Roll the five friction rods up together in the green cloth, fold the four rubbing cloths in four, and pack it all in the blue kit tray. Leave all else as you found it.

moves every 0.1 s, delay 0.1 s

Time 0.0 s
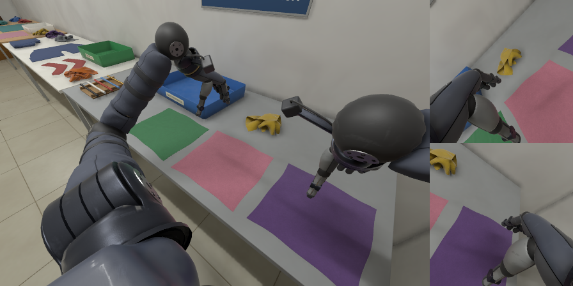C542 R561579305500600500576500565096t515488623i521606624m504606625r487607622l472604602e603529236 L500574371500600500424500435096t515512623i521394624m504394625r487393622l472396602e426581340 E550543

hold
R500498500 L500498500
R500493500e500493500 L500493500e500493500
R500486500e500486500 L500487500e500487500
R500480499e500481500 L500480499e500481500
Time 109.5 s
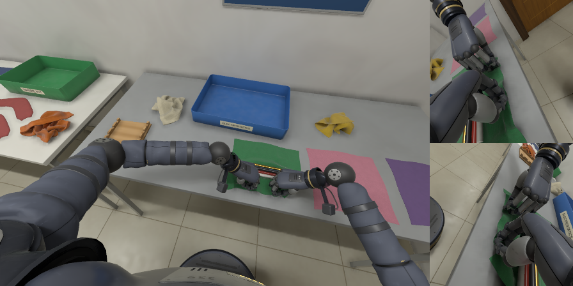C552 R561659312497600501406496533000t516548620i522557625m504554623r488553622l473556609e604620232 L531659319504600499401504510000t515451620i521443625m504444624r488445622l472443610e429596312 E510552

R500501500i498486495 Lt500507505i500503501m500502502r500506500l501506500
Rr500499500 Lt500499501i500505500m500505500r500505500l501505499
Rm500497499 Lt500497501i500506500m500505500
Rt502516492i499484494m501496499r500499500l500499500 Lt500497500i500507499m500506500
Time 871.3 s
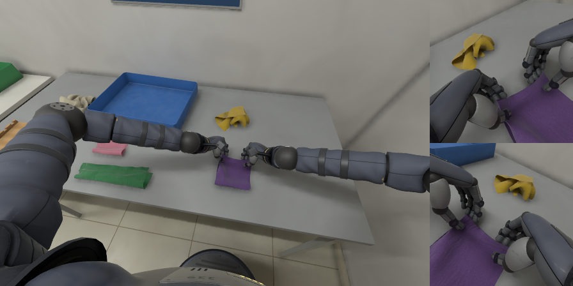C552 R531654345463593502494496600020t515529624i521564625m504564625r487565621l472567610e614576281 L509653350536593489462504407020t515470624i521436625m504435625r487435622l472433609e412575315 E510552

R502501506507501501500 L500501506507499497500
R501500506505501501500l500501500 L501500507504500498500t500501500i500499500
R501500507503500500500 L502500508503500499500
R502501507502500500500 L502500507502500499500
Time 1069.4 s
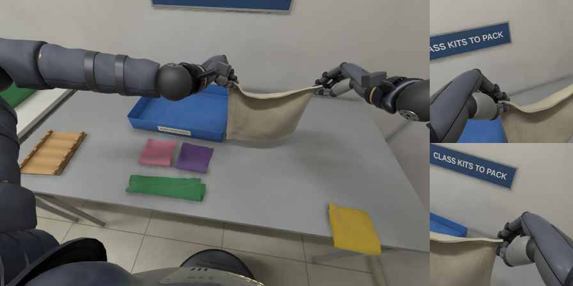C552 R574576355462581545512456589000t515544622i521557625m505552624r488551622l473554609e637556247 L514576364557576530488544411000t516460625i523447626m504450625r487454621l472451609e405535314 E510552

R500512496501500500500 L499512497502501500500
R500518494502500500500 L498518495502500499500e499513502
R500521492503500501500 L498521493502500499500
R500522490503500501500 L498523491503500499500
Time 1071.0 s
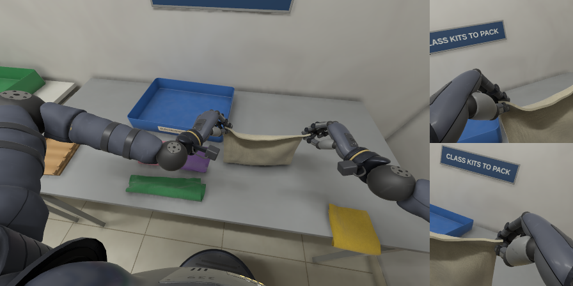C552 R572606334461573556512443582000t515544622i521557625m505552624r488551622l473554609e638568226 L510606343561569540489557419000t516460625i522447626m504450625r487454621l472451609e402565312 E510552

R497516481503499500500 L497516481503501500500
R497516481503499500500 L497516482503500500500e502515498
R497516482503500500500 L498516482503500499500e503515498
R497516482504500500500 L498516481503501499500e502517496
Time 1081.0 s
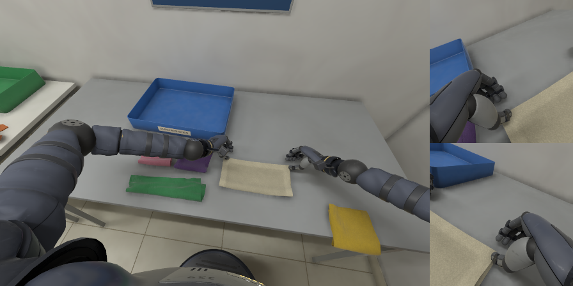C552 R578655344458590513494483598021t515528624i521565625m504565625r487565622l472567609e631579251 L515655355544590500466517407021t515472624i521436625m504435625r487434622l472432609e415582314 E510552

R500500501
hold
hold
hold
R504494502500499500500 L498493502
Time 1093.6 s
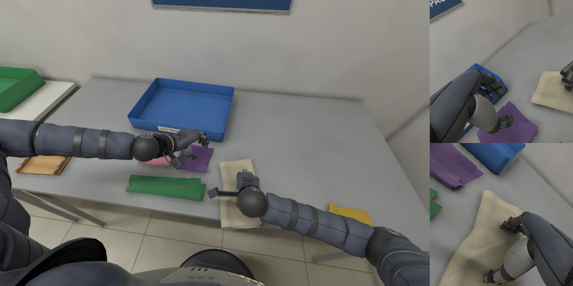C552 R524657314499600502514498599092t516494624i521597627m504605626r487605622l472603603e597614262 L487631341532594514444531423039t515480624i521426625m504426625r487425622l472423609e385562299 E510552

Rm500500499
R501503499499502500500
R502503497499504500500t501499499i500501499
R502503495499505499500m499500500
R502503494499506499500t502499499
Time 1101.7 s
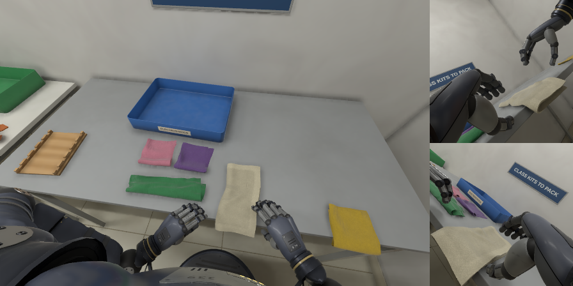C552 R536644283469576558467435568064t515507624i521587625m504587625r488587621l472589609e631590225 L489653284569552550458585469048t515485624i521422625m504421625r487421622l472419609e388600277 E510552

R500519487514491509500t500504500m500498500r500496500l500496500e494511505 L509511493503502495500i500499500r500499500
R500522488513491509500t500509500i500495500m500496500 L509511493503503496500
R499524488513491509500t500503500i501495500m500495500r500497500l500497500 L510512493503503496500
R499526488514492509500t500502500i500498500m500499500l500498500 L510512493503502495500
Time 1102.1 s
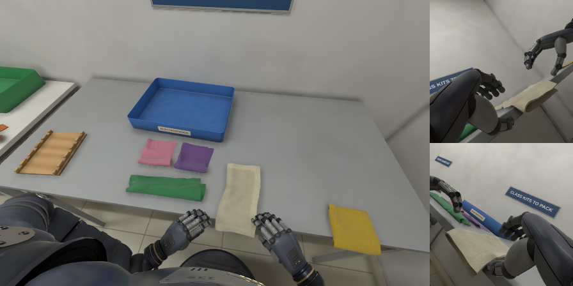C552 R535653277452558566469418549053t515514624i521582625m504584625r488583621l472584609e627596227 L493658281575545549463589475048t515485624i521421625m504421625r487421622l472419609e394607277 E510552

R499527488513492508500t500506499i500496500m500497500r500498500l500498500 L509512493503502495500t500501500m500499500l500499500
R499522491510493506500t500501500i500499500m500499500 L507509495502501497500
R500514495506496504500t500507500i500495500m500497500r500499500 L505506497502501498500
R500507498503498502500t500497500i500501500 L502503498
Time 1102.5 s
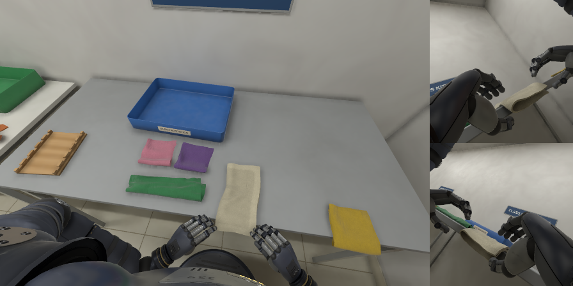C552 R534662273439540569474408530047t515517624i521579625m504581625r488581621l472582609e620605231 L497662279578538549468593480050t515486624i521421625m504421625r487421622l472418609e400612276 E510552

Rt500496500i500501500 L501501499
hold
hold
R500501502t500497500i500502500m500502500r500502500l500502500 L501501502t500502501i500497501m500498500r500498500l500498500
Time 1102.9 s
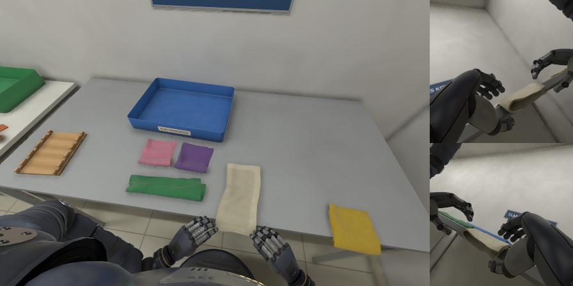C552 R534663272438538569475407529049t515515624i521579625m504579625r488580621l472582609e620606231 L497663278579537549469593480050t515486624i521421625m504420625r487421622l472418609e400613276 E510552

R500502504501501499500t500496500i500504500m500504500r500504500l500504500 L502502504t500504501i500495501m500496500r500496500l500496500
R499502505r500503500 L503502504499500501500t500503500
R499501505t500497500i500503500m500503500r500503500l500503500 L503502504t500503500i500497500m500497500r501496500l500497500
R500501505t500497500i500503500m500503500r500502500 L502502504500500500500t500503500m500497500
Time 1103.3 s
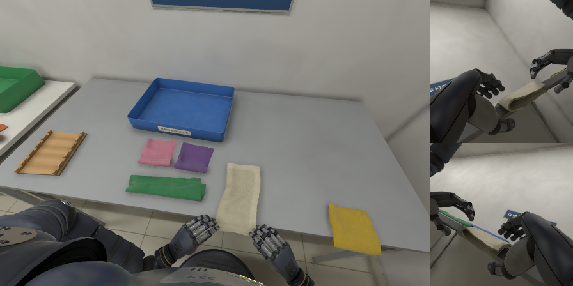C552 R534664274439538569475407528056t515511624i521583625m504583625r488584621l472586609e619607232 L498663280579538549468592480057t515489625i521417626m504417625r487417622l472414609e401613276 E510552

R500502505t500496500i500503500m500503500r500503500l500503500 L503502504t500504500i500496500m500496500r500496500l500496500
R500502506i500503500m500503500r500503500l501500500 L503502503
R499501506l501502500 L503502504
R497500508t500499500 L505501506
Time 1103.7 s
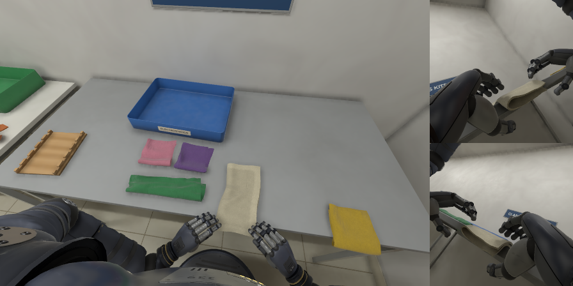C552 R534664276439538569475407528064t515507624i521586625m504586625r488587621l473588609e618607233 L499664281579538549468593480065t514493625i521413626m504413625r487413622l472410609e402613277 E510552

R496500510t500499500i500501500m500501500r500501500 L508500508t501501500r500499500
R495500512t500499500 L509500509
R495500512t500499500i500501500m500501500r500501500 L508499510m500499500
R495499511 L508499510
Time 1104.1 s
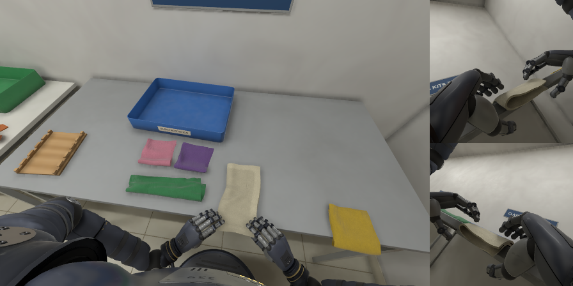C552 R532664281439538569475407528066t515506624i521587625m504587625r488588621l473590609e617608235 L503664285579538549468593480066t515494625i521413626m504413625r487412622l472410609e404614279 E510552

R495499511t500499500 L508499510t500501500r500499500
R494499511 L508499509
R495499511t500501500r500498500l500498500 L508499508t500498500i500502500m500502500r500502500l501502500
R497498505t500506500i500497500m500499500 L505498504t500497500i500500499m500501500
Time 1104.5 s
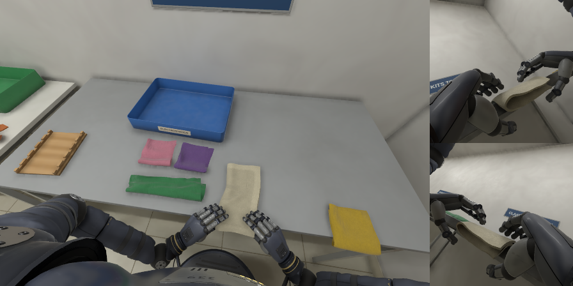C552 R530664286439538569475407528067t515506624i521588625m504588625r487588621l473590609e616609237 L506664289579538549468593480067t515494625i521413626m504412625r487411622l472410609e406614280 E510552

R499497499t500504500m500497500r500497500l500497500 L501497499t500499500i500501500m500503500r500503500l500503500
R500497495t500503500i500498500m500498500r500496500l500497500 L499496496t500497500i500503500m500504500r500504500l500503500
R500496495t500508500i500495500m500496500r500494500l500495500 L499496495t500497500i500503500m500501500r500505500l500504500
R499496496t500504500i500495500m500495500r500496500 L499497496t500499500m500503500r500503500l500503500
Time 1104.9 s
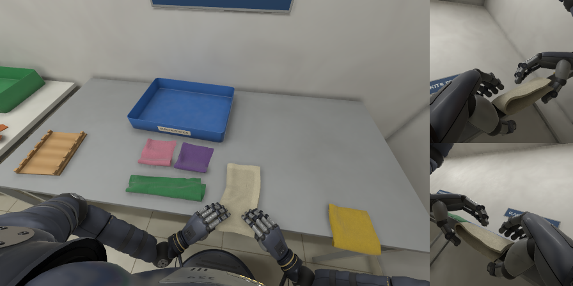C552 R529663286439538569475407528060t515510624i521585625m504586625r488584621l473585609e617608237 L507663289579538549468593480061t515491625i521415626m504416625r487416622l473415609e406614280 E510552

R499497496t500504500i500495500m500495500r500495500l500496500 L499497497t500497500i500504500m500505500r500505500l500504500
R499497496i500496500m500495500 L499497496t500497500i500505500l500503500
R500497496t500503500i500498500m500499500r500495500l500496500 L499497495t500493500i500505500m500505500r500505500l500505500
R500497495t500509499i500496500m500498500r500496500l500496500 L498497495t500496500i500505500m500505500r500504500
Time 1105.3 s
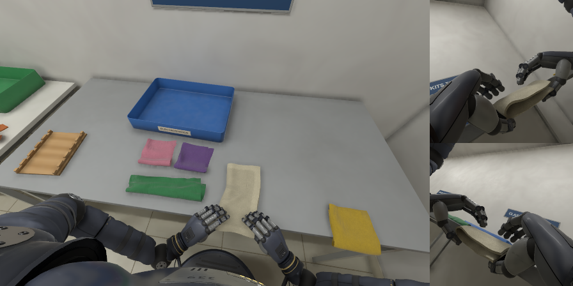C552 R529661284439538569475407528048t515515624i521579625m504579625r488578621l473581609e618608236 L506661287579538549468593480053t515488625i521420625m504420625r487421622l473419609e405614280 E510552

R501497495t500504500i500495500m500495500r500495500l500495500 L498497496t499496500i500505500m500505500r500505500l500505500
R501498495t500503500i500495500 L499497496t499496500i500505500m500505500
R500498496t500502500i500495500m500495500r500496500l500496500 L499498496t500495500i500505500m500505500r500505500l500505500
R500498496t500503500i500496500m500495500r500497500 L498498496t500495500i500505500m500504500l500503500
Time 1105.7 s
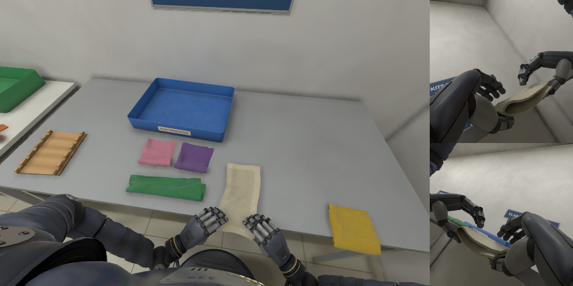C552 R529660282439538569475407528038t515521624i521573625m504575625r488573621l473575609e618607234 L506660285579538549468593480041t515482625i521426626m504427625r487427622l473425609e404613279 E510552

R500498497t500503500i500498500m500499500r500496500l500496500 L498499497t500495500i500505500m500505500r500505500l500504500
R500499497t500509498i500495499m500498499r500496500l500495500 L499499497t500494500i500504500l500503500
R500499498t500503500i500495500m500495500r500495500l500495500 L499499497t500496499m500501500r500506500l500506500
R501499498t500502500m500496500 L499499498t501490498i500505499m500503499r500506500l500507500
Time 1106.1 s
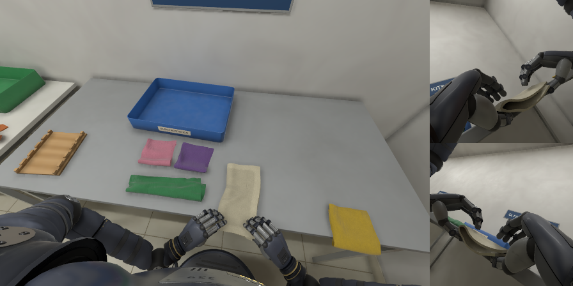C552 R529660280439538569475407528027t515527623i521568625m504571625r488568621l473570609e619606234 L505660284579538549468593480029t515476625i521432626m504432625r487432622l473430609e403613279 E510552

R501499497t500500501i500497500m500496500r500496500l500496500 L499499498t500495500i500505500m500505500r500504500l500504500
Rt500502501i500496500m500495500 L499499498
Rt500503500i500495500r500496500l500496500 L499500498t499498500i500504500m500505500r500502500l500502500
R500500499t500504500m500496500 L499501499i500502500m500501500r500505500l500505500
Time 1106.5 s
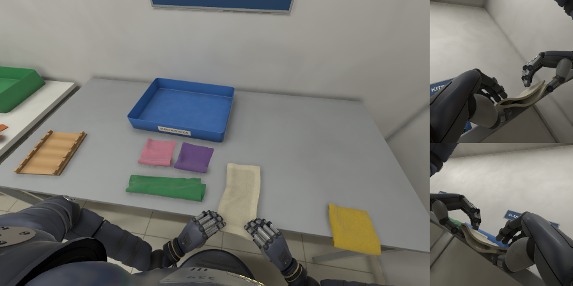C552 R530659280439538569475407528020t515528624i521563625m504565625r488563621l472565609e619606234 L505659283579538549468593480018t515470624i521437625m504437625r487437622l472435609e403613278 E510552

R501501499t500502500i500499500m499500500r500496500l500496500 L499501500t501491498i500505499m500502499r500506500l500506500
Rt500506498i500498499m500499499r500496500l500496500 Lt501486496i500507498m500503499
Rt500502500i500499500m500498500r500501500l500501500 Lt501485495i499508497m500504498
Rt500504499i500498500m500499500r500498500l500498500 Lm500504499r500502500l500502500
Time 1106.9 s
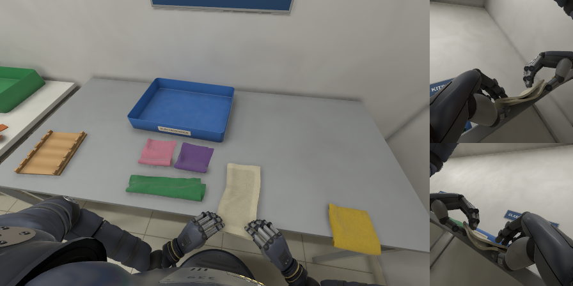C552 R530660279439538569475407528013t515533623i521560625m504562625r488559622l472560609e619606233 L504660283579538549468593480005t516461622i521442624m504440624r487443622l472441609e403613278 E510552

Rt501509498i500495499m500498500 Lt501491497i500506498
Rt501515495i500491497m500496498r500496500l500496500
Lt501491497i500507498m500503499r500501500l500501500
Rm500496499r500498500 Lt501490497
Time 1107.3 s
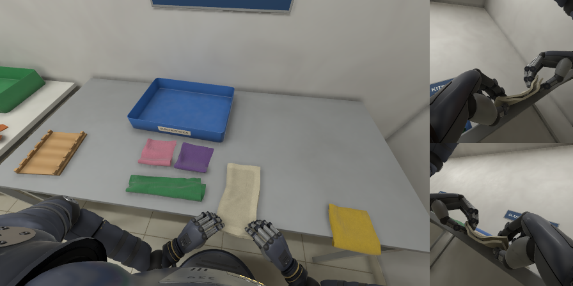C552 R530660279439538569475407528004t516539622i521557624m504560624r488557622l472558609e619606233 L504660283579538549468593480003t516460622i521442624m504442624r487445622l472443609e403613278 E510552

Li499508498r500501500l500501500
Rl500499500 Lm500503499r500501500
Rt501511496i499493498r500498500 Lt501489496i499509497r500502500l500501500
Lm500504499l500502500
R500499500m500496499 L500499500
R500494502498500500500i500492498l500499500 L500495502499499501500i500509497
R501489504496501500500 L501489504497499502500
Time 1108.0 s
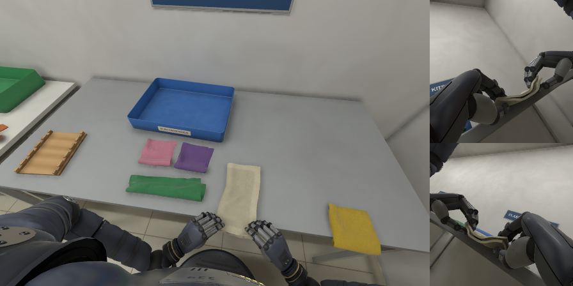C552 R530659279439538569475408528004t516539623i521557625m504559625r487555622l472557609e620605233 L504659283579538549468592480002t516460623i520442625m504443624r487447622l472446609e402612278 E510552

R502485506495501499500t501512496i500492497r500499500 L501484506495499502500
R502482508494501499500m500496499r500499500l500499500 L501482508494499503500
R502481510492501499500t501513496i499492497 L502482510493499503500i499509497r500501500e490487508
R502482511490502498500 L503482512492498504500
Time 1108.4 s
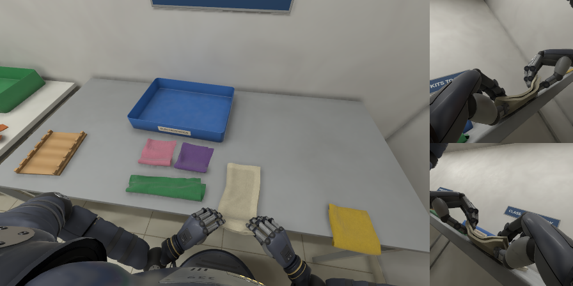C552 R530653282440545567474411537004t516539623i521556625m504559625r488553622l472555609e625599233 L505653286576545547465589472002t516460623i521443625m504444624r487447622l472446609e397607281 E510552

R503483512490502498500m501495498r500499500 L503483512490498505500t501488495
R503485512489502499500t501513495l501499500 L503484512490498505500i500509497m501503499
R503486512489502499500i500491497 L503486513490498505500
R503487512489502498500m500495498l500499500 L503488513490498505500
